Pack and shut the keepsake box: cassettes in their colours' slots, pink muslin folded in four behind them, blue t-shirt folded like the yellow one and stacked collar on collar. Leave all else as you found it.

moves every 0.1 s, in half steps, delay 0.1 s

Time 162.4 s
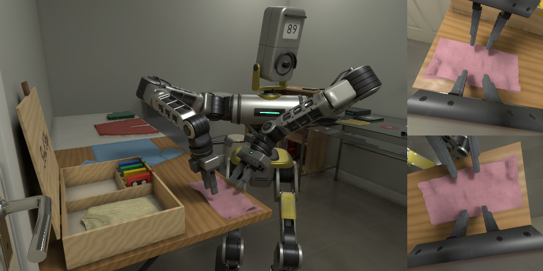C516 R506598439521597511546500411035e452525488 L524598449440574470454500589035e612516445

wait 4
R499506502 L500506500
R499514502 L499512502
R497518503 L497514503
R497518503 L497514503498498499500
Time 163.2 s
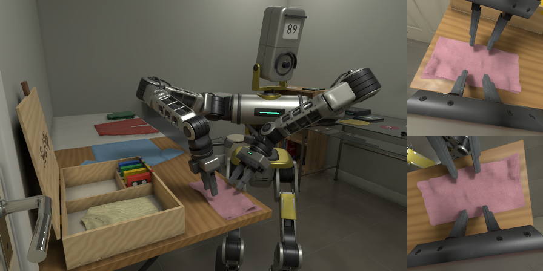C516 R506600439521597511546500411035e452526488 L524600449440574470454500589035e612518444

R497518503e493518502 L497514503
R499516504e491522503 L497512503
R499510502 L499508502
hold
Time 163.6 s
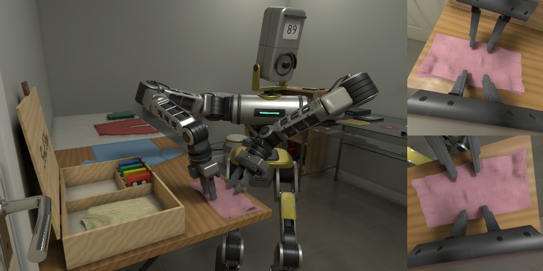C516 R505604440521597511546500411035e450530488 L523602449441574468454501589035e610520443

R500500500500500500497
hold
hold
hold
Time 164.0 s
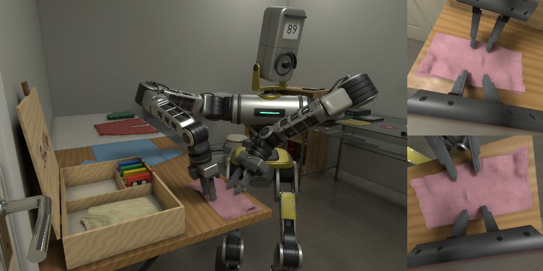C516 R505604440521597511546500411032e450530488 L523603450441574469454501589035e610520443

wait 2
R498502499500500500503 L498502499
R498504499500500500503 L498504499
R500504500500500500497
R500502500 L500502500
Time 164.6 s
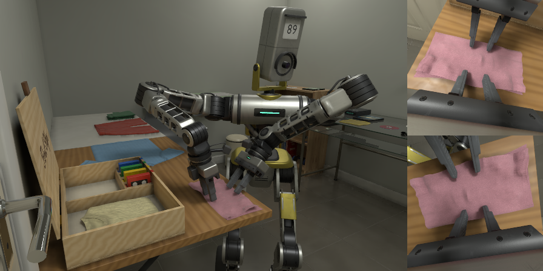C516 R505604440521597511546500411032e450530488 L523603449441574469454501589035e610521443

R500502500 L500502500
R500504500 L500504500
L500506500
R500502500 L498506499
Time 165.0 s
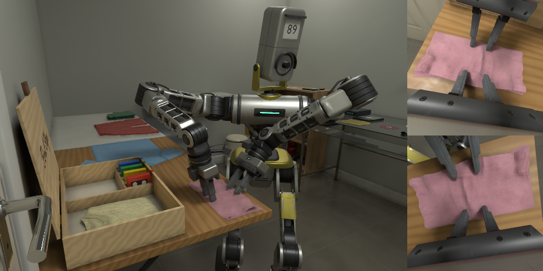C516 R505605440521597511546500411032e450530488 L523604449440574468454501589035e610522443

R498502499501500498503 L498506499501500498497
R498504499
hold
R498504499499500502497 L501506498500500500497
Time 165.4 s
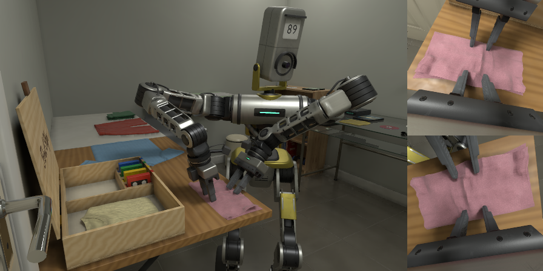C516 R505605440522597511546500411032e450531488 L523604449441574469454501589029e610522443

R498506499
hold
hold
R500504500500500500496 L503506499501500498496
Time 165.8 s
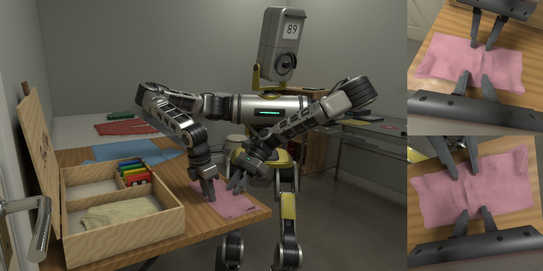C516 R505605440522597511546500411029e450530488 L523604449440574469454500589029e610522443

R500506500
L500506500
hold
R500506500503500499495 L501508498501500498495
hold
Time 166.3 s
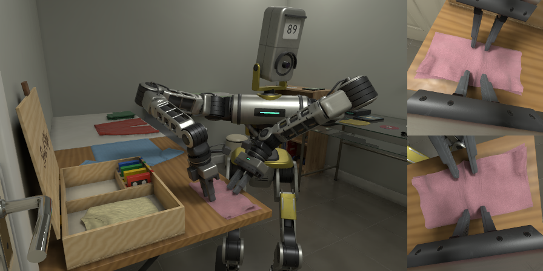C516 R505605440522597511546500411021e450531488 L523604449440574469454500589021e610522443

R500506500500500500500 L503506499
hold
R500506500500500500496 L501508498501498498496
hold
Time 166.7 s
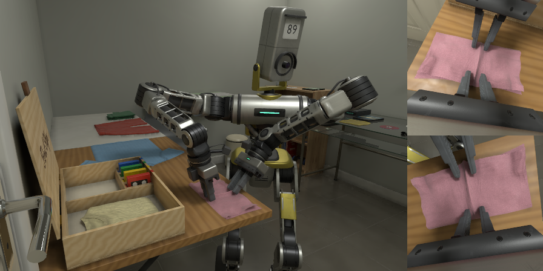C516 R505605440522597511546500411018e450531488 L523604449440574469454500589017e610522443

hold
L502506501
R497506501500500500495 L502506501501500498495
hold
hold
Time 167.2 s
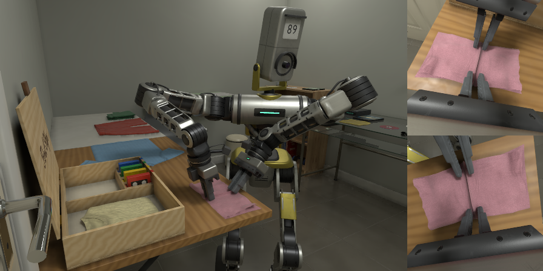C516 R505605440522597510546499411013e450531488 L523604449440574469454500589013e610522443

R500506500502500501500
R500508500502500501496 L501506498501500498497
L501506498501500498497
R499506502 L500506500501500498497
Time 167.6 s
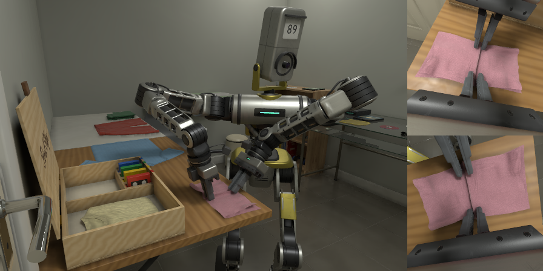C516 R505605440522597511546500411009e450531488 L523604449441574469454500589010e610522443

hold
R499506502500500500495 L502506501500500500495
R499508502500500500495
hold
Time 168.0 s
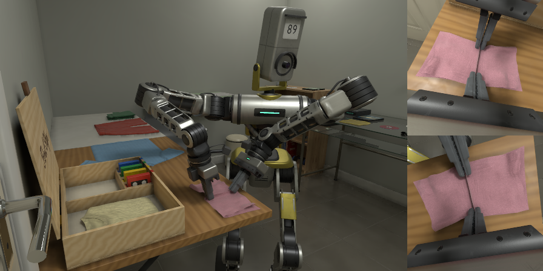C516 R505605440522597510546499411003e450531488 L523604449440574468454501589002e610522443

R497506501 L500506500
hold
R499506502502500501500
hold
R498508499
hold
R499506502
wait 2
R497508501
hold
L500508500
R499506502
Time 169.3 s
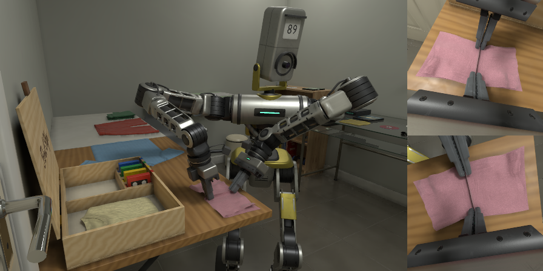C516 R505605440522597511546500411003e450531488 L523604449440574468454501589002e610522443

hold
R498508499 L502506501
hold
L500506500
R499506502
L500508500
hold
R498508499
L500506500
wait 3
R499506502 L500508500
hold
R498508499 L502506501
hold
hold
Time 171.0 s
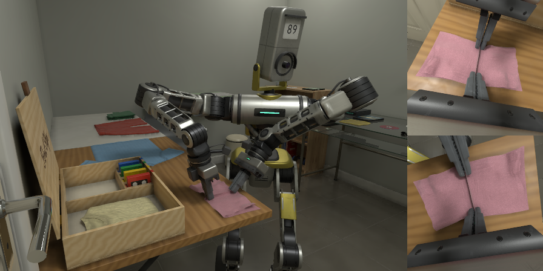C516 R505605440522597511546500411003e450531488 L523604449440574468454501589002e610523443

L500508500
hold
hold
L500506500
hold
R499506502
hold
R498508499
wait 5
R499506502
hold
R498508499
hold
hold
hold
hold
R499506502
hold
L502506501
hold
hold
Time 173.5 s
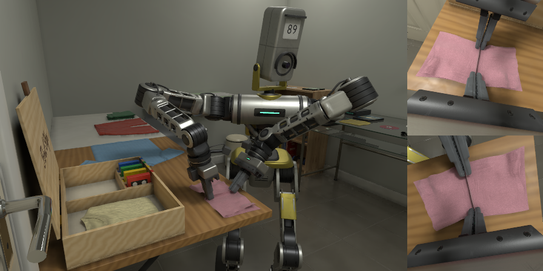C516 R505605440522597511546500411003e450531488 L523604449440574468454501589002e610523443

R498502499 L500502500
R498496499 L500496500
R500488500 L500488500
R500478500 L502478501
R500472500 L502472501
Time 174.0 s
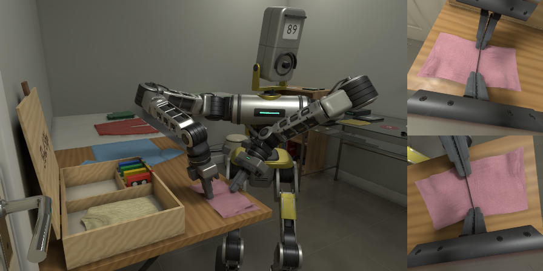C516 R505603440522597511546500411002e450530489 L523602449441574469454501589002e611520444

R500468500 L500470500e504468514
R500466500 L500468500
R500466500 L500466500
R498468499 L500466500
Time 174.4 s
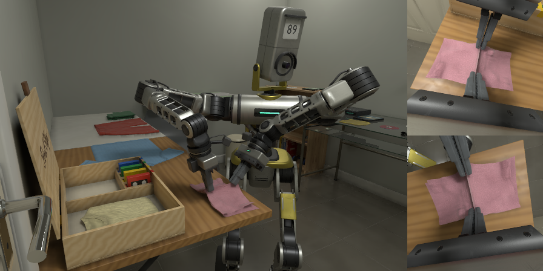C516 R505596440522597511546500411002e450528490 L523595449441574469454501589002e612513446

R498468499 L500466500
R500466500 L500466500e506468519
R500466500 L500466500
R500466500 L500468500
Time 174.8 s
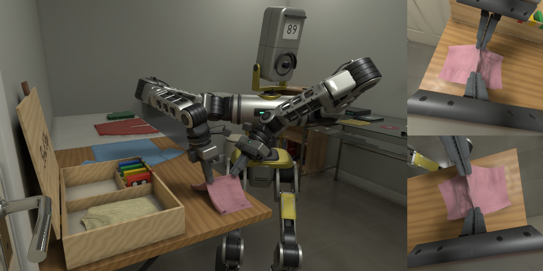C516 R505587440522597511546500411002e450525491 L523586449441574469454501589002e614507450

R500466500 L501468498
R500466500e505482504 L500466500
R500468500 L500466500
R501468498 L500466500e508474521
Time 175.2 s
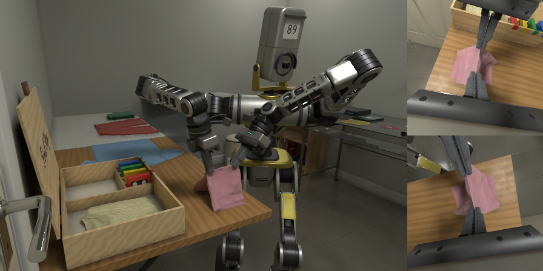C516 R504581440522597511546500411002e451522492 L523580449441574469454501589002e617502454

R500466500 L498466499
R500466500 L500466500
R500468500 L500468500
R500472500 L500472500
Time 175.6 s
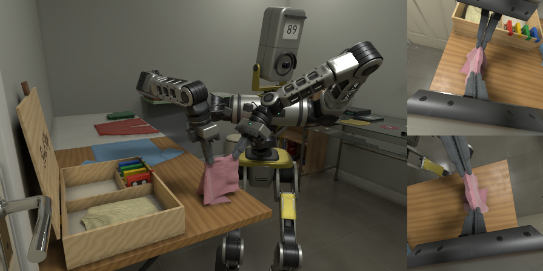C516 R505573440522597511546500411002e451520493 L523572449441574469454501589002e619497457

R500476500 L500476500
R500484500 L500484500
R500490500 L501490498
R498494499
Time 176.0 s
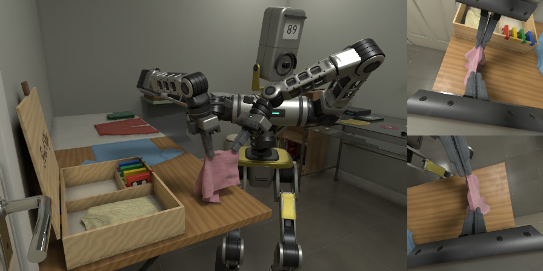C516 R505568440522597511546500411002e452519493 L523567449441574469454500589002e621496458

L500498500
hold
hold
hold
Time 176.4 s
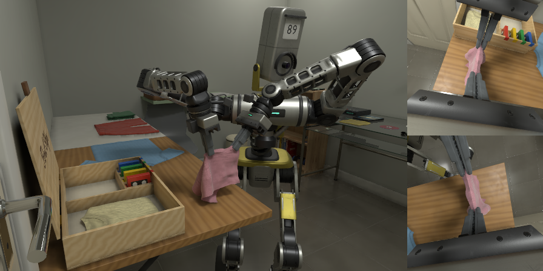C516 R504568440522597511546500411002e452519493 L523567449441574469454501589002e621496459

hold
R501496496 L501498498
R502492494 L502492494
R503488490 L503486490
R502484488 L502482486e509494505
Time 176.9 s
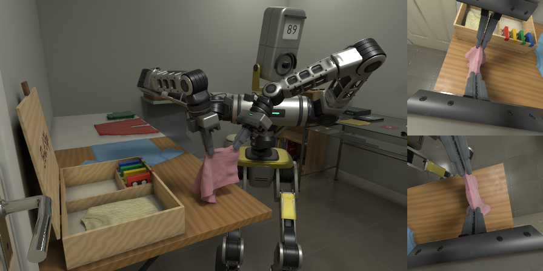C516 R505566439522597511546500411002e453518492 L523565448441574469454501589002e622496459

R502480486 L503480484
R503478484 L502480486
R503478484 L502480486
R502480486 L503480484
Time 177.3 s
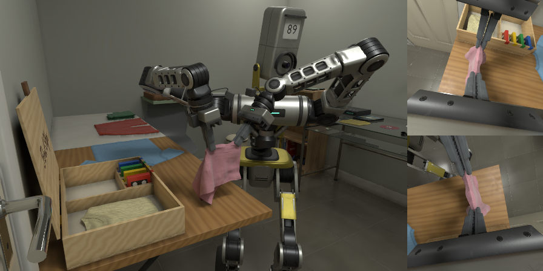C516 R505562435522597511546500411002e455516490 L524561445441574469454501589002e624496459

R503480484e515486492 L503480484
R503480484 L503480484
R503480484 L503478484
R502480486 L502478486
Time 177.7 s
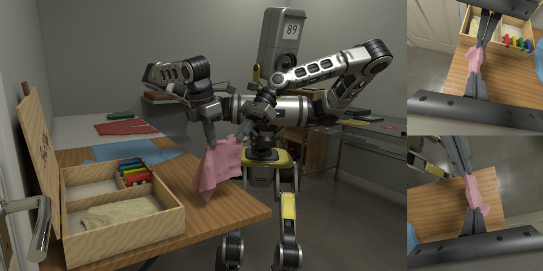C516 R506557432522597511546500411002e458514488 L524556441441574469454501589002e627497458

R502480486 L502480486
R502482486 L502484486
R502486488 L502486488
R501492492 L501490492
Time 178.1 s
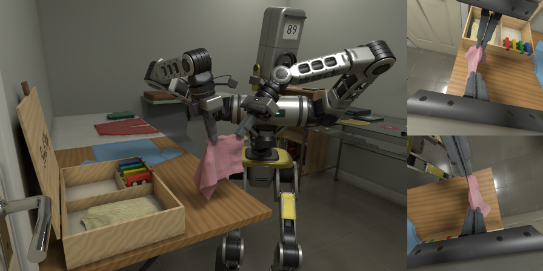C516 R507553429522597511546500411002e461512486 L525552438441574469454500589002e628498458

hold
R500498500
hold
hold
hold
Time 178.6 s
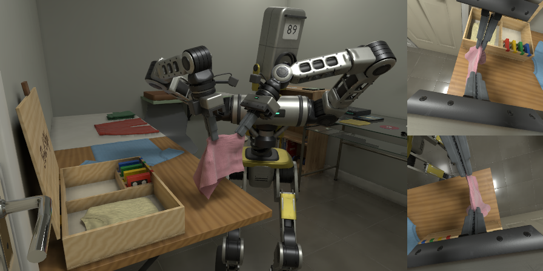C516 R507553429522597511546500411002e461512485 L525552438441574469454501589002e628498457

hold
hold
hold
hold
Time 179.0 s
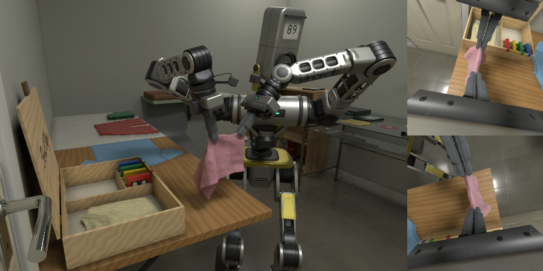C516 R507553429522597511546500411002e462512485 L525552438441574469454501589002e628498457

hold
hold
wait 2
R497504501 L499502502
R497508503 L499506504
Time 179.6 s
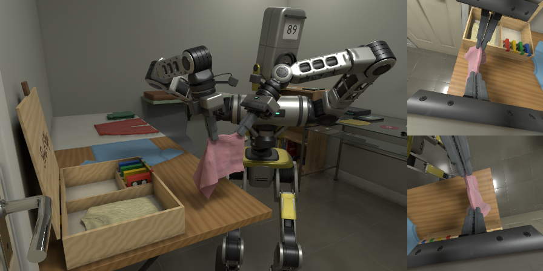C516 R507553429522597511546500411002e461512485 L525552438441574469454501589002e628498457

R496512505 L498512508
R496514507 L497516510
R496518511 L496518511
R494520513 L496520513
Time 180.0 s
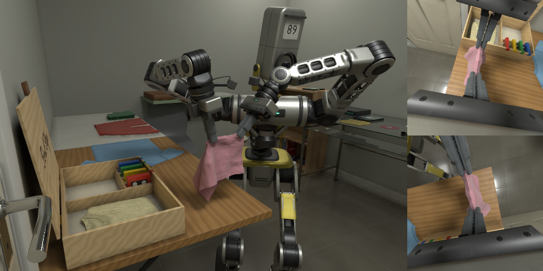C516 R506556431522597511546500411002e459514487 L524555440441574469454501589002e627498458

R491522514 L492524516e484492505
R492526516 L492526518e481490506
R489528520 L491528520e480494504
R489530522 L491530520e478496503
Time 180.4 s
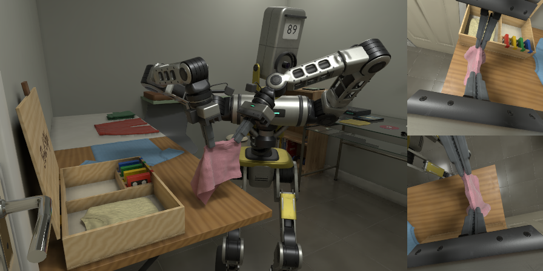C516 R504562434522597511546500411002e455516490 L522561444441574469454501589002e623496459

R489530522 L488530523e475496505
R488528523 L490528524e475496505
R488528523 L490528524e473498504
R488528523 L488528523e472500501
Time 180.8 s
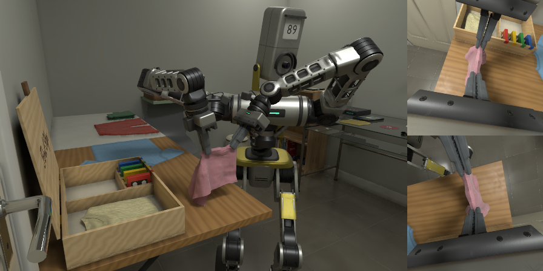C516 R502568439522597511546500411002e451519494 L520566448441574469454501589002e617495460

R488528523 L488528523e472502501
R488528523 L489528526e473504500
R487528525 L489528526e471506499
R487528525 L487528525e472508497
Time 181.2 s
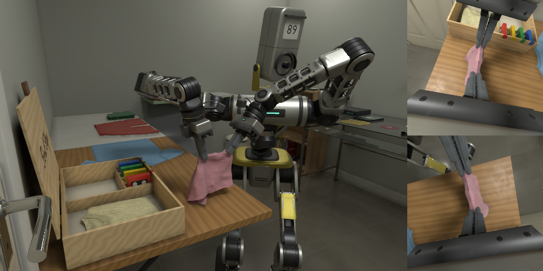C516 R499575445522597511546500411002e447523499 L517573454441574469454501589002e611496460

R487528525 L487528525e472510497
R488526523 L489526526e472512497
R487526525 L489526526e472512497
R487526525 L487528525e470514496
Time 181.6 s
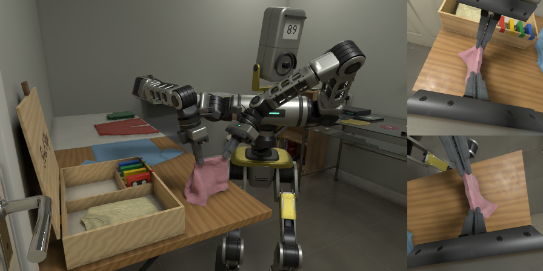C516 R496580450522597511546500411002e444527504 L515579459441574469454501589002e604499459

R487526525 L487528525e470514496
R487526525 L487526525
R487526525 L489526526
R487526525 L487526525
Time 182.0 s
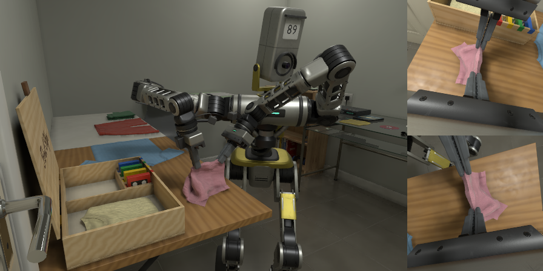C516 R493587456522597511546500411002e441531510 L512586466441574469454501589002e597502458

R487526527 L487526525
R485526527 L487526527
R487526527 L487526527
R487526527 L489526528e466514508
